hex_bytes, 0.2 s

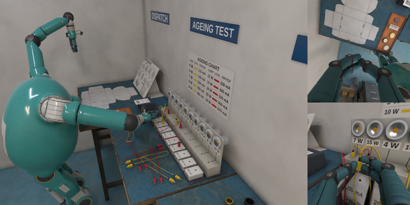R 0 730 1297, 74 6 68, 68 -12 -73, 6, tips 0 -11 144, 12 12 146, -12 12 147. L -617 357 1641, 0 100 0, 54 0 -84, 0, tips 0 6 145, 12 -3 146, -12 -3 146. Base. Camera 824, -2 45 89, 100 3 0

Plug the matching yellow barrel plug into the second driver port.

7BC80281681B8237CBFFF800800800800800800800800800800800800800800800FEF800800800800800800800800800800800800
